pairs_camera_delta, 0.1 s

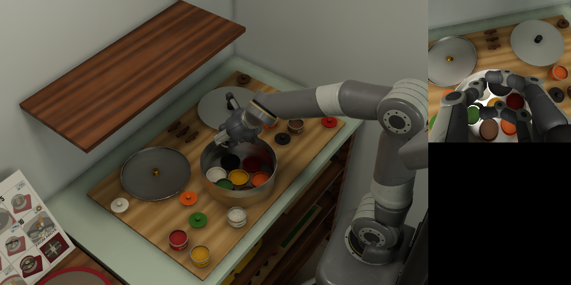R 49 -23 1622, -31 25 92, 82 -41 39, 52, tips 0 -37 180, 30 -16 152, 0 38 183, -30 -23 134. Base. Camera 1321, -4 -69 -73

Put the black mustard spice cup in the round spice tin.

position x=+3 y=+2 z=+3 rotation rx=+0.0 ry=+0.7 rz=-0.1 grip=-15 thumb thumb_x=+0 thumb_y=+7 thumb_z=-1 index index_x=+0 index_y=+0 index_z=+1 middle middle_x=+0 middle_y=-10 middle_z=-1 ring ring_x=+0 ring_y=+0 ring_z=+1 | base forward=+0 left=+0 turn_left=+0.0
